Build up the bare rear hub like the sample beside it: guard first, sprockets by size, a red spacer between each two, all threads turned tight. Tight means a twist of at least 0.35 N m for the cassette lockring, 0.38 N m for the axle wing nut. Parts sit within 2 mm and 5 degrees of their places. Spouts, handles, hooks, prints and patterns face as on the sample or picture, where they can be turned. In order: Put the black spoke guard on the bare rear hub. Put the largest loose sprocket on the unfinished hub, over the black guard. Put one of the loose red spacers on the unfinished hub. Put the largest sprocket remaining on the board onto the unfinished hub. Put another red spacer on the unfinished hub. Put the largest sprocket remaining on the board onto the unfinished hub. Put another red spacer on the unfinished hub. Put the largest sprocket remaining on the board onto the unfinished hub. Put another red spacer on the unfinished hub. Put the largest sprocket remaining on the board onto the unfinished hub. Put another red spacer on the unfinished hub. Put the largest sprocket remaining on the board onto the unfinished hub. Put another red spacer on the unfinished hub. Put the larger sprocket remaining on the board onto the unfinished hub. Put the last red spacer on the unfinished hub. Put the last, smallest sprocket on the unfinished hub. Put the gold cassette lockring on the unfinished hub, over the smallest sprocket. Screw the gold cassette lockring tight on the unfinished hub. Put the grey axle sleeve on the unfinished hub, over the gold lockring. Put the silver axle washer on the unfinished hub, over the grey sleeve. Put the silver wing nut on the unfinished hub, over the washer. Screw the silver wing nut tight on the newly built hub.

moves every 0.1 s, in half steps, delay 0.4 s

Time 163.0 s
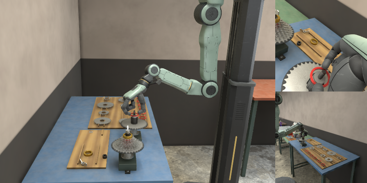C518 R500635563506597478408496461023t523527629i523584631m508554578r487550569e604606603

R500528500
R500516500t500502499
R502508500i500497499m500499502r500500501
R502506498i500496499
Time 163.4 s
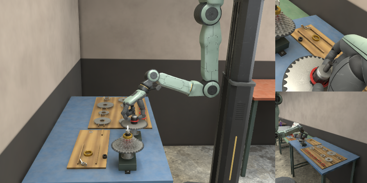C518 R500643563506597477408496460023t523527629i523584631m508554578r487550569e606606603

hold
Ri500497499m500500501
Rt500501500i501499500
Rt500499500i500501500m500501500
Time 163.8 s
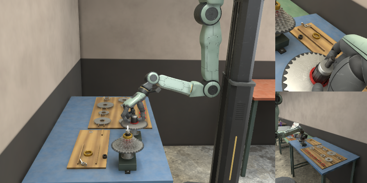C518 R500645564505597477408496461023t523527629i523583631m508553577r487550570e607605603

hold
Rt500498500i500502500
Ri500502500m500499501
Rt500497500i500503500
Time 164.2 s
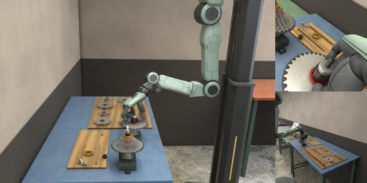C518 R500645564505597477408496461023t523527630i523584631m508554577r487550570e607605603

Rt499495503i499506502m500498504r500499503
Rt499497501i499505501m500499507r500498506
Rt498499501m500499512r500499507
R504502496t498499500r500499506
R504490496m500500508
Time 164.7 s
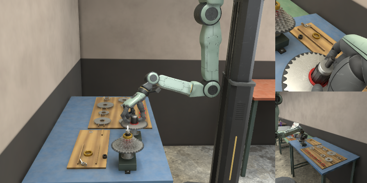C518 R499645564505597477408496461027t523524630i523586631m508554577r487550570e607605603

R502472496504500500500m500501509r500500502
R501450492508500501500m500501508r500500501
R501436492515500505500m500501506r500500501
R502428496521500506500m500501500
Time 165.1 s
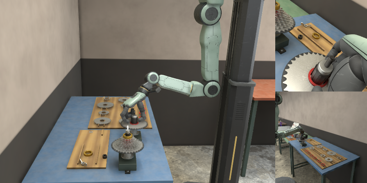C518 R500645564506597477408496461031t521522631i522591632m508552587r487548578e607605603

R500426498525500506500m500500495
R495436507522500504500
R491452515518500502500m500499496
R493474513
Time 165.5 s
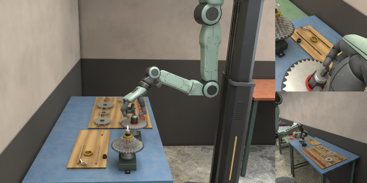C518 R500635563504598482408497461032t521521631i522591632m508553595r487548579e605606604

R498492504
hold
hold
hold
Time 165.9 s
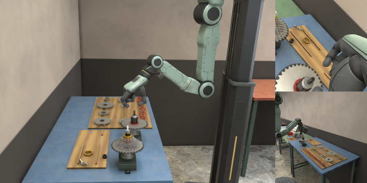C518 R499622566500600499408500461032t521521631i522591632m508553591r487548580e597606603

Rt501495505i499509503m500502505r500500501
Rt501478513i500525504m498515527r499501515
Rt500458510i503550499m497556545r497529546
Rt497446493i506550493m497586534r495582550
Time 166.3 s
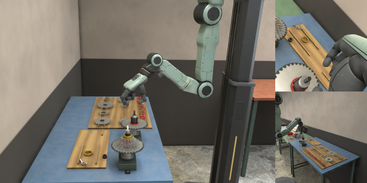C518 R499621566500600500408500461031t521521631i522591632m508552590r487548580e596606603

Rt495457484i506533490m499586508r497602525
Rt496477485i503517492r501571500
Rt500493492i501507496m501521491r502534487
Rt502498496r501512493
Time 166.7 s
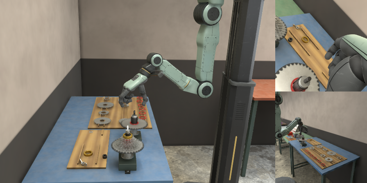C518 R499621566500600500408500461115t521480643i524639634m505603636r484576627e596606603

hold
R498500504t501502501i500499502m500499502r500500501
R490496521t500506504i500495505m500495505r500495506
R482494544t500508508i500491508m500492508r500491509
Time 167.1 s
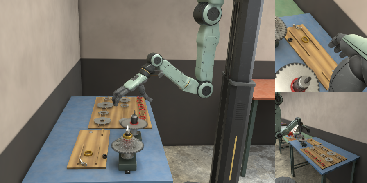C518 R499621566500600500408500461115t519457627i527655626m505655627r484653624e596606603

R473496567502502500500t500509509i500494505m500490509r500495505
R466500584502504498500t500504505i500495504m500495504r500494505
R461506592502506498500t500503503i500496504m500496504
R460510597502506498500t500502501i500496504m500498502
